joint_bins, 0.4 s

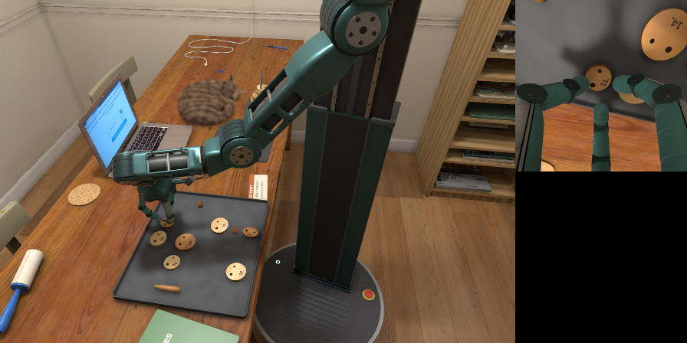R joints 60 34 54 -36 -106 -66, 253 -418 55, 0 0 -100, 100 3 0, 31, tips 0 -24 152, 21 12 152, -20 12 152. Torso joints 707. Base. Camera 767 122 827, -68 -32 -67, -41 91 -2

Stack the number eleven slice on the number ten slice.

129 132 109 130 141 137 53 128 128 128 128 128 128 128 128 128 128 128 128 128
